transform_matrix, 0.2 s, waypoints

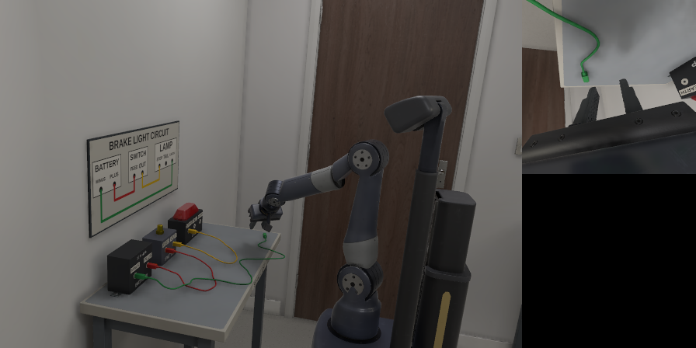R 439 -231 920, 38 -56 -74, 82 57 0, 36. Base. Camera 100 1249 1461, 22 -95 -22, -97 -24 7
matrix: -0.424 0.822 0.381 0.439 0.606 0.570 -0.555 -0.231 -0.673 -0.004 -0.739 0.920; gripper: 0.036
base: 0.000 0.000 0.000

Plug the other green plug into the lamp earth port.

matrix: -0.335 0.893 0.300 0.426 0.659 0.450 -0.603 -0.271 -0.673 -0.005 -0.739 0.915
